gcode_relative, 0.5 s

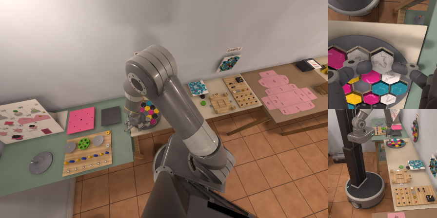R 197 442 37, -1 2 -100, -54 84 3, 36, tips 0 -31 158, 30 117 164, 0 28 160, -30 114 166. Base. Head 19 64. Camera -2 176 877, 41 14 -90, 32 -95 0

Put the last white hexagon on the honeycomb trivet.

G91 G1 X0.0 Y-0.1 Z-7.8 A0.0 B0.0 C0.0 S20.7
